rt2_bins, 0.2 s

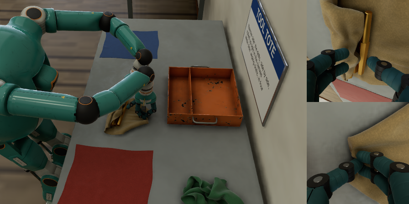R 563 -26 22, -1 0 -100, -100 0 1, 0, tips 0 -2 144, 12 6 146, -12 7 146. L 463 15 47, -38 -38 -84, 93 -16 -34, 25, tips 0 22 146, 12 -20 146, -12 -20 146. Base. Camera 633 -927 1022, -3 70 -71, 100 4 0

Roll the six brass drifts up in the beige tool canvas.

0 128 128 128 128 128 128 254 128 128 128 128 128 128 128 128 128 130 128 133 129 127 129 205 128 128 128 128 128 128 128 128 128 128 128 128
